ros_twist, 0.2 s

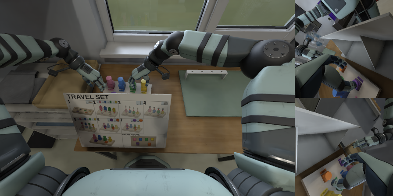R 484 36 949, 1 0 -100, -15 99 0, 50, tips 12 8 105, 20 70 105, 5 71 105, -8 34 55. L 473 244 950, -1 1 -100, 36 93 0, 50, tips 13 -8 104, 20 -70 105, 5 -70 106, -8 -34 55. Base. Head 0 57. Camera 125 1 1399, 54 0 -84, 0 -100 0

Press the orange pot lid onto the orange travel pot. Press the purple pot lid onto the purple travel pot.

finished: true
